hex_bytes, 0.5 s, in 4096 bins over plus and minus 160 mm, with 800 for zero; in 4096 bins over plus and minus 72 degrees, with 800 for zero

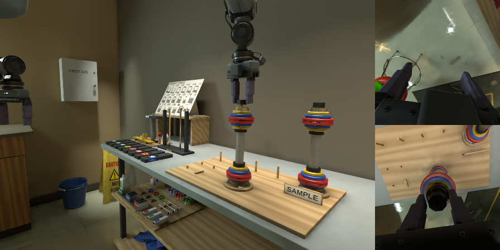R 186 -6 700, 5 100 5, 65 0 -76, 44. L -656 86 781, 0 100 0, 99 0 -16, 94. Base. Camera 309, 0 12 99, 100 -1 0

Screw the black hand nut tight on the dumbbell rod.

7E77F98098017A2801F5A800800800800800800000800800800
